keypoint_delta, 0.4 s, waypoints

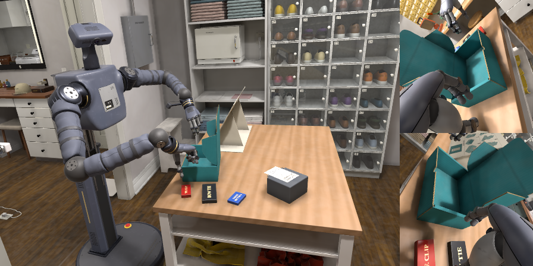R -89 570 1105, 24 97 2, 53 -14 83, 85, tips 15 -3 125, 23 97 125, 6 97 125, -10 41 66, -21 39 59. L -64 560 1491, 26 96 -10, -13 13 98, 30, tips 15 -24 124, 24 -70 125, 6 -70 125, -10 -40 66, -22 -39 60. Base. Camera 1523, -3 36 93, 100 7 0

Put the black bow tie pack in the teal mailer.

R554520485441500530505511450t500500500i500500500m500501500r500500500l501500499 L501500500499502505500501496t500500500i500500500m500500500r500500500l500500500 B500500500
